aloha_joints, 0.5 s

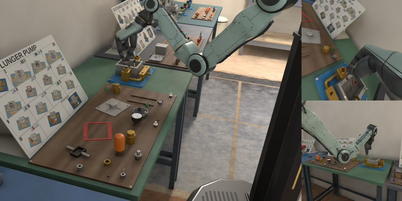R joints 41 32 97 31 -104 -41, 600 -301 920, 0 0 -100, 97 25 0, 0, tips 18 49 148, 23 68 150, 8 54 76, -14 51 67. Torso joints 575. Base. Camera 496 1088 1458, -2 -88 -48, -100 -1 6
[0.713, 0.560, 1.691, 0.535, -1.813, -0.714, 0.00, 0.018, 0.049, 0.148, 0.023, 0.068, 0.150, 0.008, 0.054, 0.076, -0.014, 0.051, 0.067, 0.575, 0.000, 0.000, 0.000]

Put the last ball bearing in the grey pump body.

[0.817, 0.597, 1.569, 0.568, -1.784, -0.834, 0.00, 0.022, 0.071, 0.139, 0.026, 0.048, 0.141, 0.008, 0.054, 0.075, -0.014, 0.051, 0.067, 0.575, 0.000, 0.000, 0.000]
